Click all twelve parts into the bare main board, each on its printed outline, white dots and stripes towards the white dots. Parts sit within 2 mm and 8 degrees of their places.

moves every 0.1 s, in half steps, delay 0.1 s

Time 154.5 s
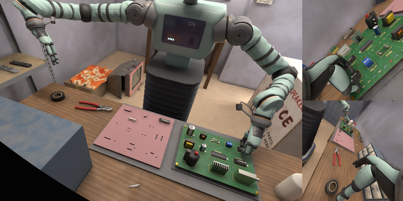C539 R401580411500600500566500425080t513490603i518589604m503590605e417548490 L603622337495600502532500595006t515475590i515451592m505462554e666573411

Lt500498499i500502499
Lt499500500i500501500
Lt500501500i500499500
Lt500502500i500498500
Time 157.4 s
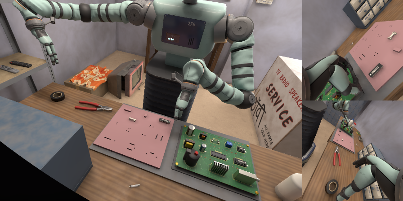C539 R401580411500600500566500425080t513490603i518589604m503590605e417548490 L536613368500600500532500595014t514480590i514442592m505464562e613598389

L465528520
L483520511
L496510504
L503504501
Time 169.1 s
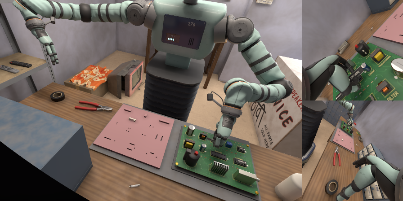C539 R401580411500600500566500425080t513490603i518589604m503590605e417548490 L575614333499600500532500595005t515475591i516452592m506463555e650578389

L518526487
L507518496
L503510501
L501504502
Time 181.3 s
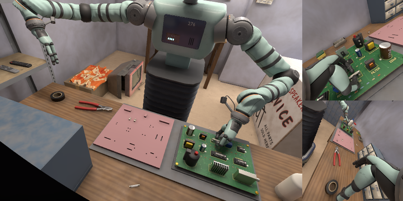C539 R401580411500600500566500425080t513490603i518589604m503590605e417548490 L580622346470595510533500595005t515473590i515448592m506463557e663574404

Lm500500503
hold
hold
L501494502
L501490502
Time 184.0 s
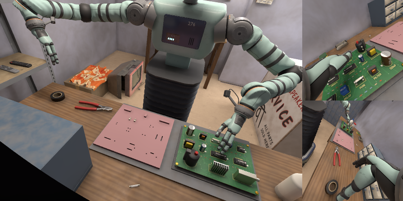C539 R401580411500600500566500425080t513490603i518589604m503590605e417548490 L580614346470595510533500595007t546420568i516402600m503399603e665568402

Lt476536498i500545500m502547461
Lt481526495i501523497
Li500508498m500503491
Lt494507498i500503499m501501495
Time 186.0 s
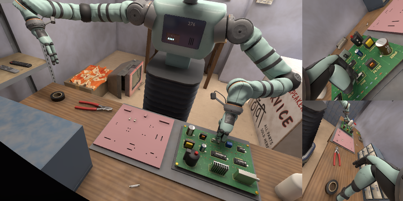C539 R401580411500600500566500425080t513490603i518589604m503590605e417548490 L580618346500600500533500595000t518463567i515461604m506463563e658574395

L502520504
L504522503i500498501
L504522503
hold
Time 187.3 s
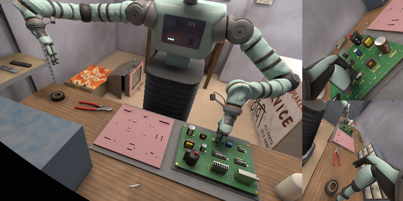C539 R401580411500600500566500425080t513490603i518589604m503590605e417548490 L580619346500600500533500595000t518463567i514457605m506463563e658574395

Li500502500
L503494501i500501500
L503490501i500502499
L501490502
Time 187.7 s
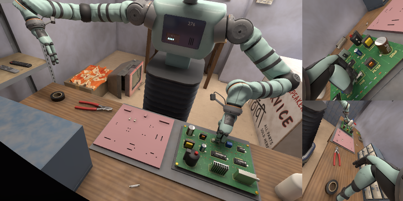C539 R401580411500600500566500425080t513490603i518589604m503590605e417548490 L580618346500600500533500595000t518463567i514458605m506463563e658574395

L503490501
L513482498
L524476495i500499500
L545478487
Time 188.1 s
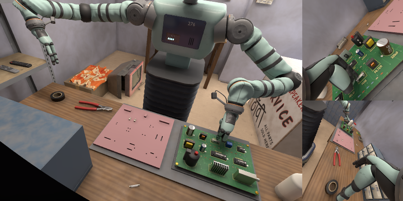C539 R401580411500600500566500425080t513490603i518589604m503590605e417548490 L582615345500600500533500595000t518463567i515462604m506463563e660570395

L565482479i500499500
L577492475i500497501
L580502476
L563510482
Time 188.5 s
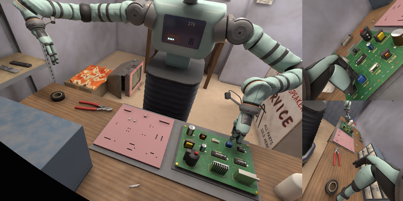C539 R401580411500600500566500425080t513490603i518589604m503590605e417548490 L596613340500600500533500594000t518463567i515462604m506463563e669558401

L540514487i499499500
L521516494
L506514499
L501508502i500498501
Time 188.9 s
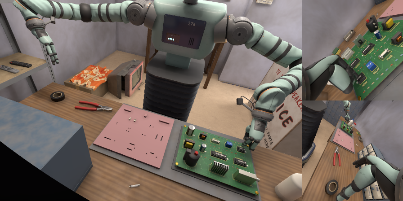C539 R401580411500600500566500425080t513490603i518589604m503590605e417548490 L603616338500600500533500594000t518463567i515462604m506463563e670556403

L501504502
L501506502
L501510502
L501512502
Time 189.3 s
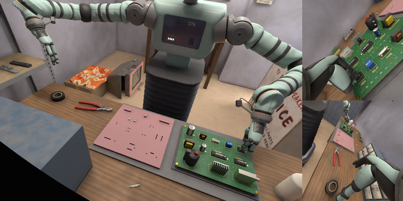C539 R401580411500600500566500425080t513490603i518589604m503590605e417548490 L603618338500600500533500595000t518463567i515461604m506463563e670558403

L502518504i499498501
L502522504
L504524503
L504526503i499497501
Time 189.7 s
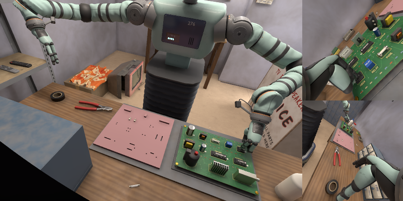C539 R401580412500600500566500425080t513490603i518589604m503590605e417548489 L603619338499600499533501594000t518463567i515463604m506463563e669559403

L504524504i499497501
L504516504
L504510504i499496501
L504504504i499496501
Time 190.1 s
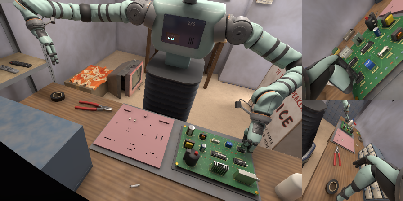C539 R401580411500600500566500425080t513490603i518589604m503590605e417548489 L603619338499600499533501594000t518463568i515463603m506463563e669559403

L503500505i499495502
hold
Li499494502
Li499494502
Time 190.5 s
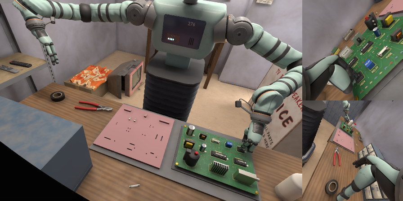C539 R401580411500600500566500425080t513490603i518589604m503590605e417548490 L603618338500600500533500595000t518463567i515461604m506463563e670558403

L503502501i499494502
hold
L503498501
L503496501
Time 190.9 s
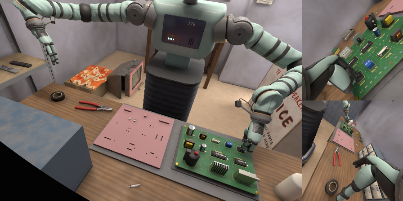C539 R401580411500600500566500425080t513490603i518589604m503590605e417548489 L603618338500600500533500594000t518463567i514459605m506463563e670558403

L502494499
L500490500
L496486493i500503499
L492482484i501504499
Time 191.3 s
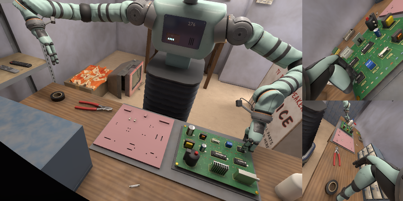C539 R401580411500600500566500425080t513490603i518589604m503590605e417548490 L603617337500600500533500595000t518463567i514456606m506463563e670557402

L483484466
L474490453i500502499
L473500451
L477506458
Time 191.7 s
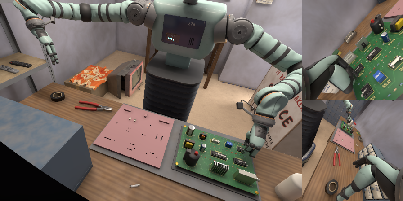C539 R401580411500600500566500425080t513490603i518589604m503590605e417548490 L598615328500600500533500594000t518463567i515460604m506463563e664561395

L488508475
L495506489
L499504498
L503502501
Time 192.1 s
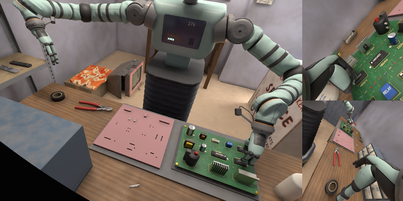C539 R401580411500600500566500425080t513490603i518589604m503590605e417548490 L596617324500600500533500595000t518463567i514460604m506463563e661564393

L503506501
L501510502
L501514502i499497501
L502518504
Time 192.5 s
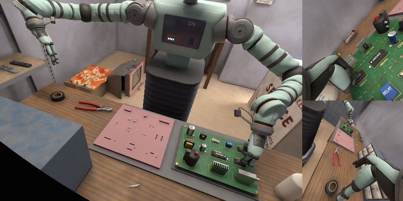C539 R401580411500600500566500425080t513490603i518589604m503590605e417548490 L596618324500600500533500595000t518463567i515461604m506463563e661565393

L502524504i499497501
L502526504
L503526505i499496502
hold
L504518507i499496502
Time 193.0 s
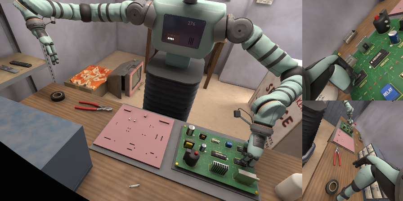C539 R401580412500600500566500425080t513490603i518589604m503590605e417548489 L596619323499600499533501595000t518463567i515463603m506463563e661566393

L504510507
L503506505
L502502504i499496501
hold
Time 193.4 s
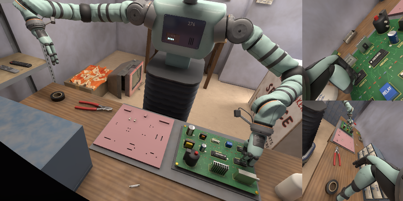C539 R401580411500600500566500425080t513490603i518589604m503590605e417548489 L596619324500600500533500595000t518463567i515461604m506463563e661565393

hold
hold
L502498504i499495501
L501494502i499496501
L501490502
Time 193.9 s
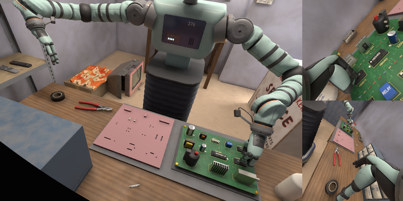C539 R401580411500600500566500425080t513490603i518589604m503590605e417548490 L596619324500600500533500595000t518463567i515461604m506463563e661565393

L501488502i500498501
L492482506i500499500
L480476510
L461480515
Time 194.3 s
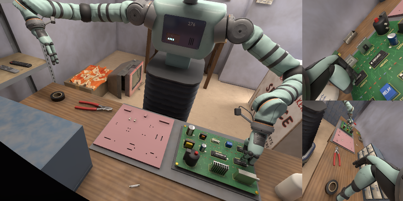C539 R401580411500600500566500425080t513490603i518589604m503590605e417548490 L594616325500600500533500595000t518463567i515460604m506463563e661564392

L443488520i500501500
L437500522i500502500
L444510521i500501500
L461514515i500499500
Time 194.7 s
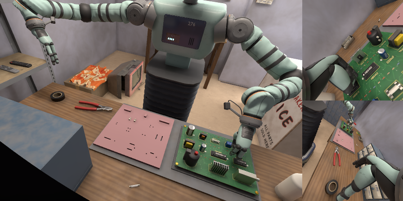C539 R401580411500600500566500425080t513490603i518589604m503590605e417548490 L582615329500600500533500595000t518463567i515461604m506463563e654571388

L478512509
L492508506
L501504502i500499501
L503508501
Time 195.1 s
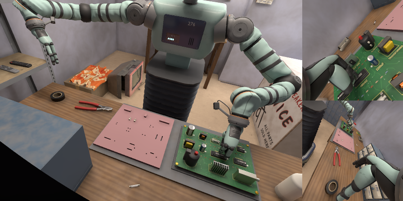C539 R401580411500600500566500425080t513490603i518589604m503590605e417548490 L578617330500600500533500595000t518463567i515462604m506463563e652573387

L503512501
L501514502
L502518504i499498501
L504522503
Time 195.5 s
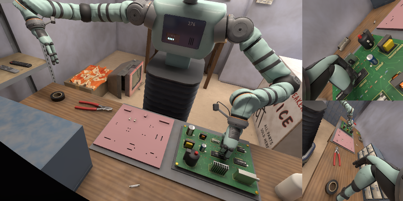C539 R401580411500600500566500425080t513490603i518589604m503590605e417548490 L578619330500600499533501595000t518463567i515462604m506463563e651574388

L504526503
Li499496502
hold
L504518504i499494502
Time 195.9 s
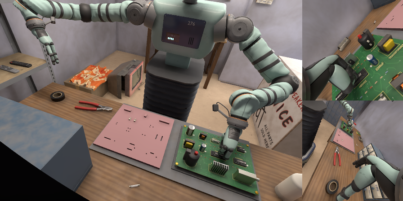C539 R401580412500600500566500425080t513490603i518589604m503590605e417548489 L578619330499600499533501595000t518463567i515464603m506463563e651574388

L505510506i499493503
L505504506i498492503
L504502504
L504500503i499493502
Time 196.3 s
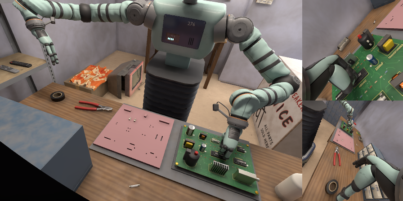C539 R401580411500600500566500425080t513490603i518589604m503590605e417548489 L578619330499600500533500594000t518463567i515462604m506463563e652574388

hold
hold
L503498501i499493502
L503494501i498492502
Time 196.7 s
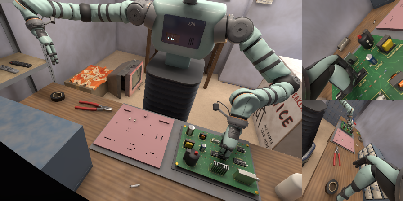C539 R401580411500600500566500425080t513490603i518589604m503590605e417548490 L578618330500600500533500595000t518463567i514459605m506463563e652574388

L502494499i498492502
L503492501i500499500
L504482503i501507498
L506472504i501509498
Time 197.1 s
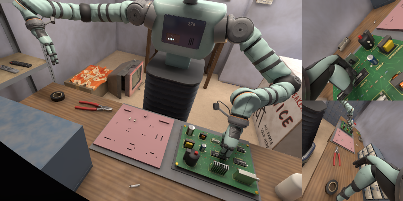C539 R401580411500600500566500425080t513490603i518589604m503590605e417548490 L578617330500600500533500595000t518463567i513453606m506463563e652573387

L517460507i501507498
L532450515i500502499
L555444524i500499500
L571440530
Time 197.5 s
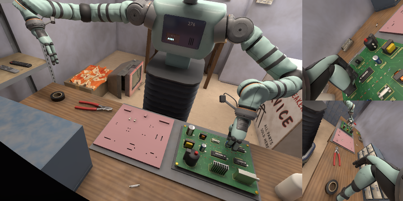C539 R401580411500600500566500425080t513490603i518589604m503590605e417548490 L585606333500600500533500595000t518463567i515461604m506463563e660564390

L572442531i500499501
L563448529
L542458522
L521468512
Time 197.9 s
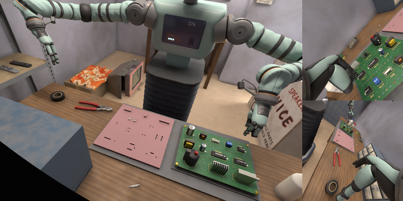C539 R401580411500600500566500425080t513490603i518589604m503590605e417548490 L597596339499600500533500594000t518463567i515459605m506463563e670545398

L511480504
L505488502
hold
hold
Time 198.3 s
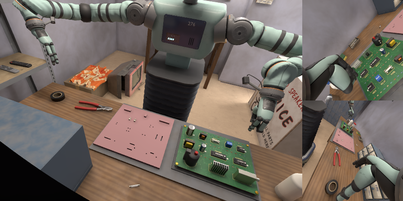C539 R401580411500600500566500425080t513490603i518589604m503590605e417548490 L599593339500600500533500594000t518463567i515459605m506463563e671541399

hold
Lt500500502i500498501
Lt499501515i499486503m499500509
Lt497516532i500468503m498489528
Lt496536533i502460500m498463539
Lt496544520i504464497m499451531
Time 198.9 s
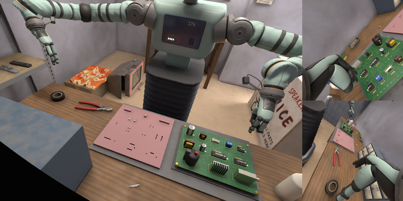C539 R401580411500600500566500425080t513490603i518589604m503590605e417548490 L599593339500600500533500595008t516470592i514440608m504459583e671541399

Lt498531506m500464514
Lt499517498m500478501
hold
Lm500495499
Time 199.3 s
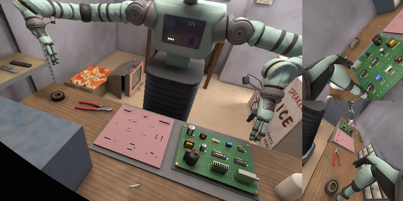C539 R401580411500600500566500425080t513490603i518589604m503590605e417548490 L599593339500600500533500595081t513508604i518413605m503413606e671541399

hold
hold
hold
hold
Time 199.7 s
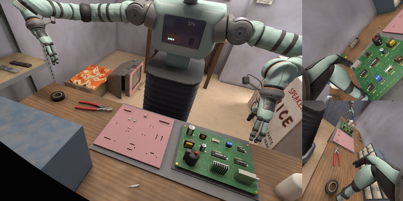C539 R401580411500600500566500425080t513490603i518589604m503590605e417548490 L599593339500600500533500595081t513510603i518413605m503411605e671541399

hold
hold
hold
hold
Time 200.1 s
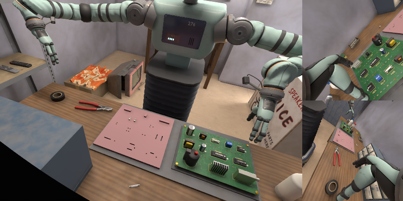C539 R401580411500600500566500425080t513490603i518589604m503590605e417548490 L599593339500600500533500595081t513510603i518412605m503411605e671541399

done
